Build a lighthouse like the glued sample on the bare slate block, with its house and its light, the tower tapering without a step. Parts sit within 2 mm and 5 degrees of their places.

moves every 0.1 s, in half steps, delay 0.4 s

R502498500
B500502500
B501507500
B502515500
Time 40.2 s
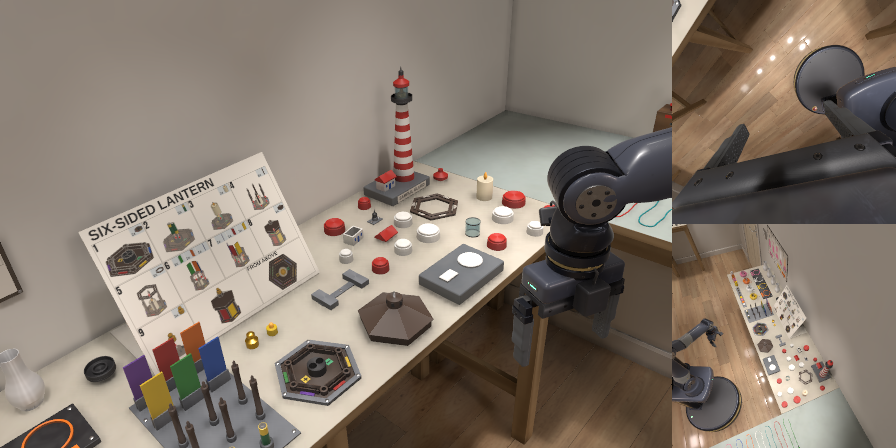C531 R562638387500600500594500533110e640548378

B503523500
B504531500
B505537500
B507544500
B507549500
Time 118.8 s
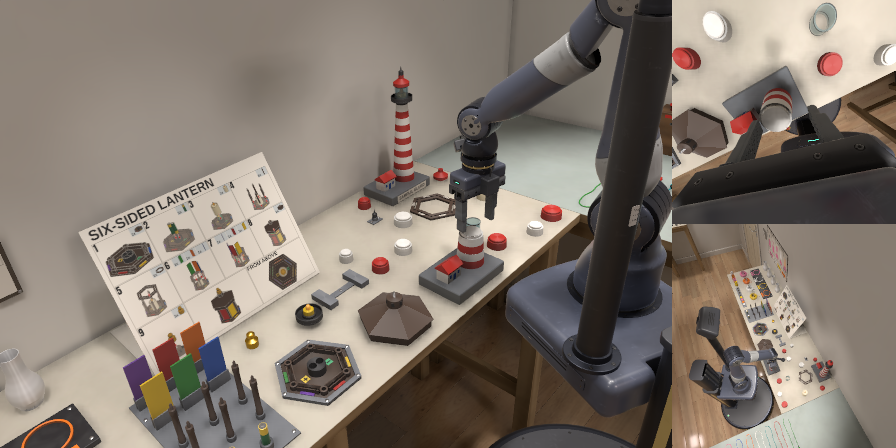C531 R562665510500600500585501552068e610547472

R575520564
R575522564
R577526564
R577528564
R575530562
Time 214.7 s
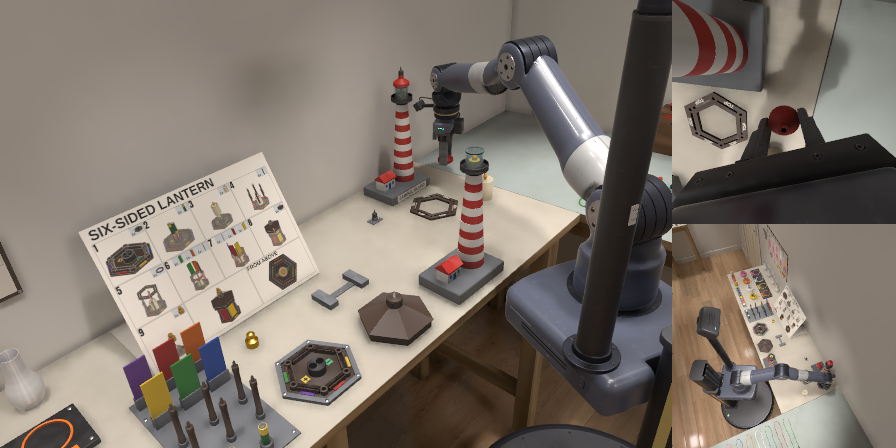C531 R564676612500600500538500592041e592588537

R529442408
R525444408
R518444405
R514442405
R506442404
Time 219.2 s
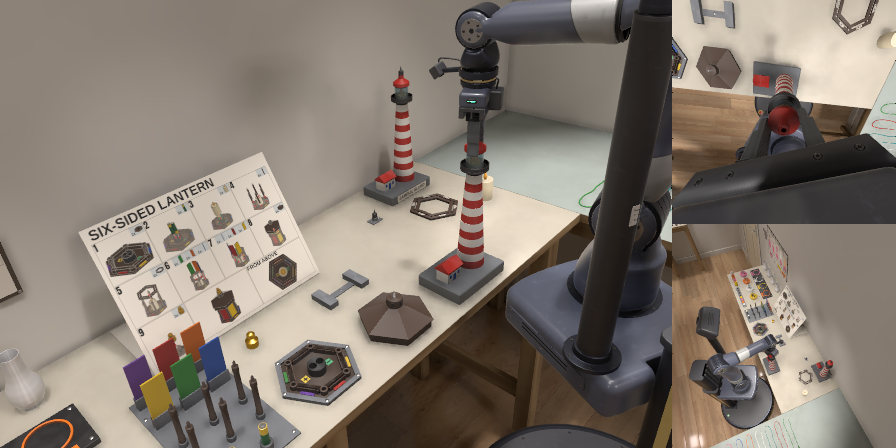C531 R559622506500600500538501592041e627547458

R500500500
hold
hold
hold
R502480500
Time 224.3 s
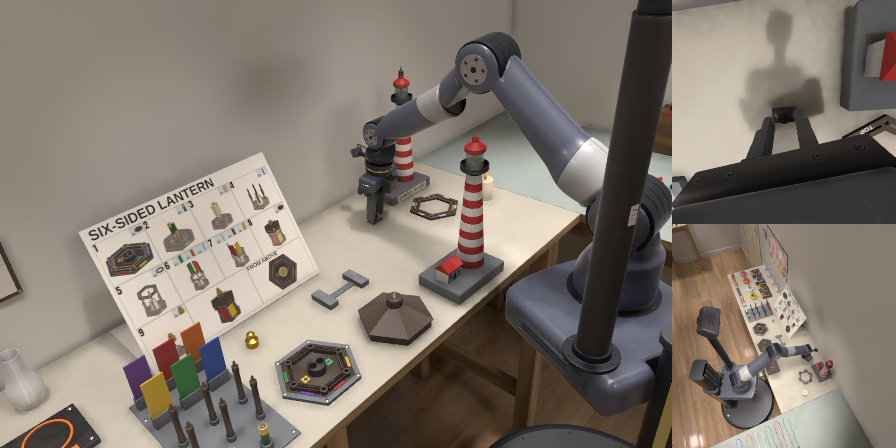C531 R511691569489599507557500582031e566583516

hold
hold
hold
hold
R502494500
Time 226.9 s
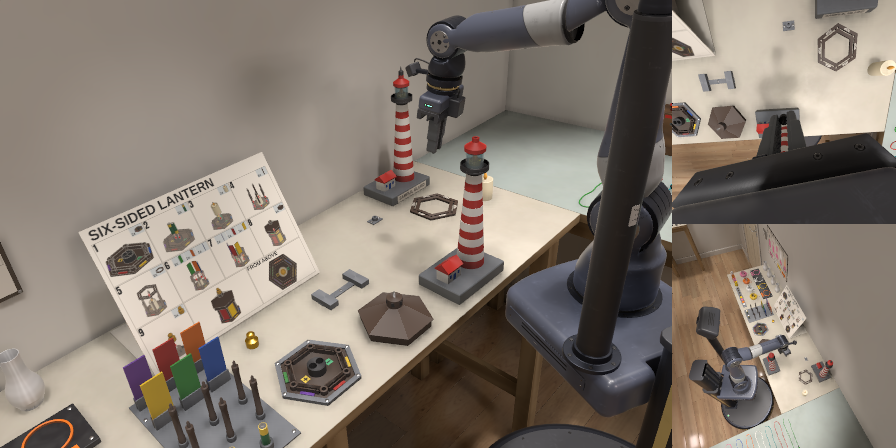C531 R543627527488599508557500582012e611547471

R543442445
R533466461
R520492478
hold
R502500498
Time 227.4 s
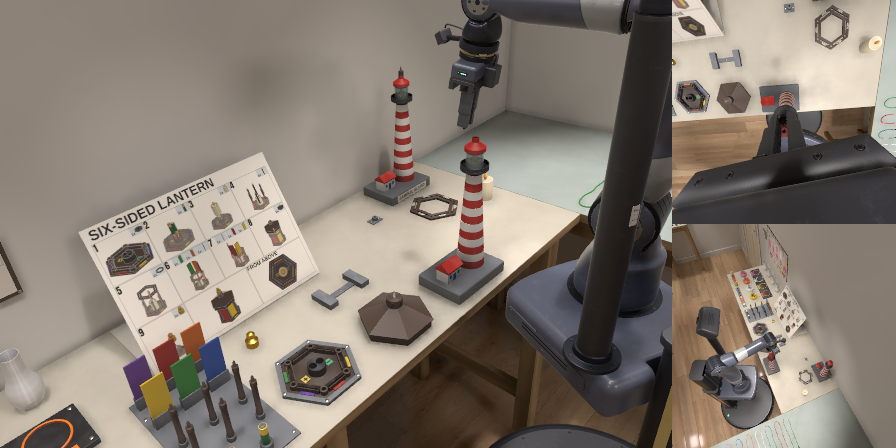C531 R556608511488599508557500582012e629547456

hold
hold
hold
R500500502
R500502502
R500502502
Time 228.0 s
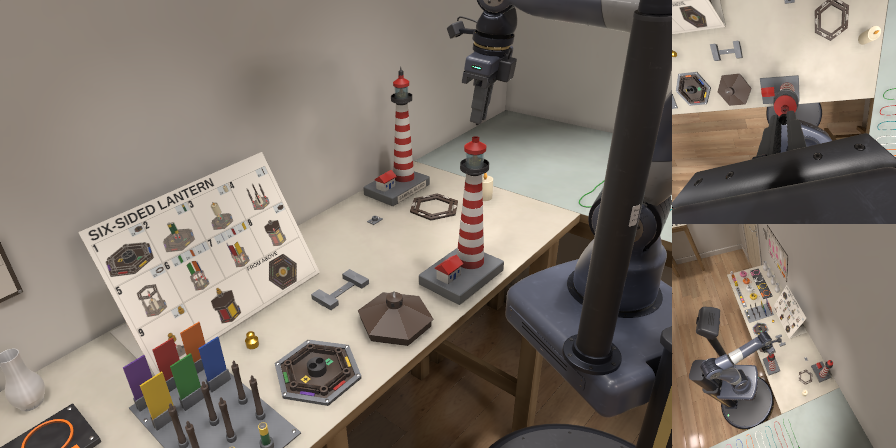C531 R559606506488599508557500582012e635549452

R500500502
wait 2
R502512500498500496500
R502524502496500494500
R500528502
R500522500
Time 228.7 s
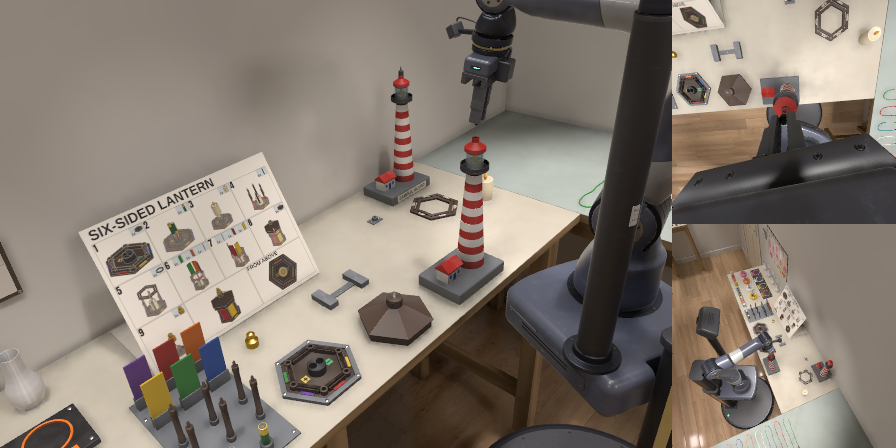C531 R559606506488599508557500582012e635549453

R502518500
R502514500
R502512500
R500508500
hold
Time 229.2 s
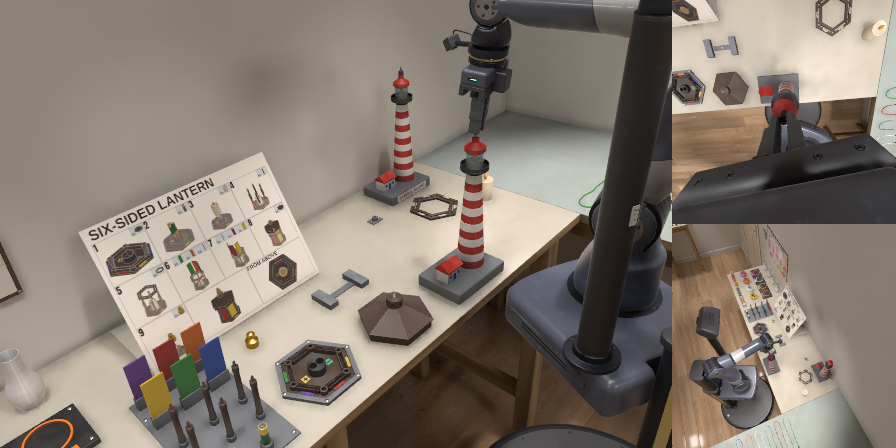C531 R559612506491599506557500582012e633548454

hold
R502500500
hold
R502500500500500500513
hold
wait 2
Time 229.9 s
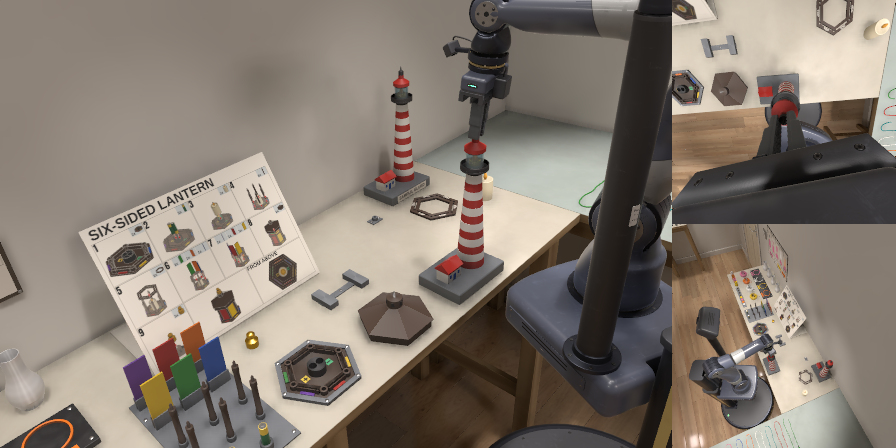C531 R559614506491599506557500582012e633548454

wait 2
R502484502500500500540
R502466502500500500540
R502446500500500500540
R504432496500500500533
R521434486
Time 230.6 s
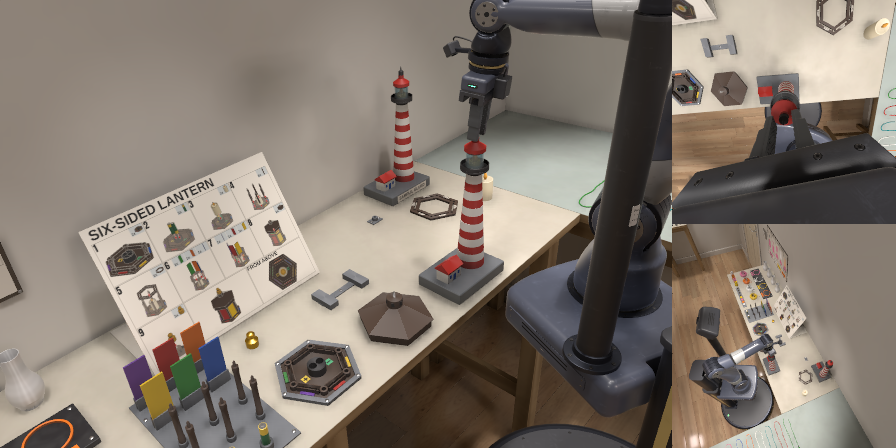C531 R559614506491599506557500582025e633548454

R540448473
R555466464
R557484460
R547494468
R530498480
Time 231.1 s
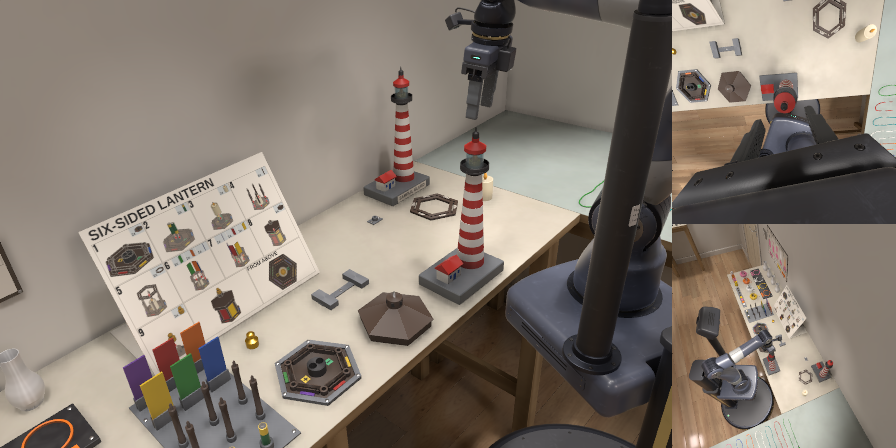C531 R561600505491599506557500582064e635549453

R513500493
hold
hold
hold
hold
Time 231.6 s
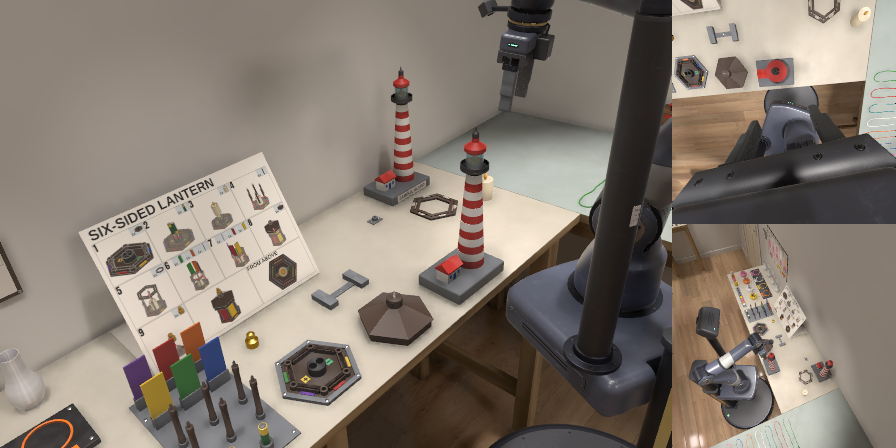C531 R573595496491599507557500582070e646553445

hold
hold
hold
hold
hold
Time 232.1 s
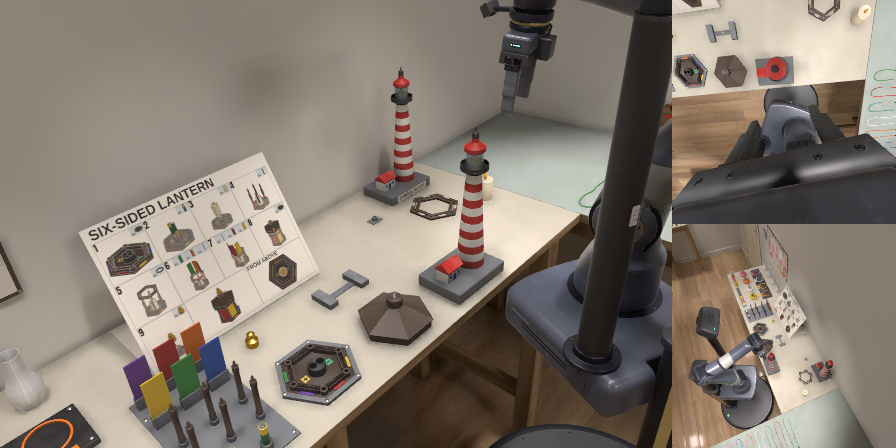C531 R573596496491599506557500582070e646553445

hold
hold
hold
hold
hold
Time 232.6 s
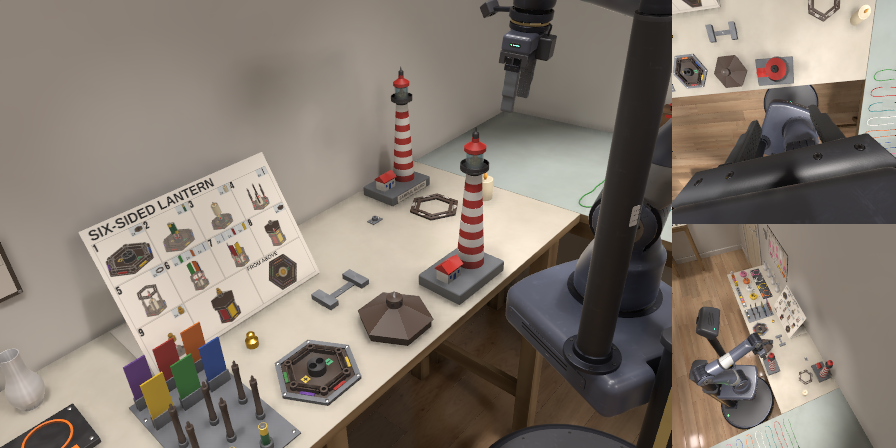C531 R573596496491599506557500582070e646553445

done
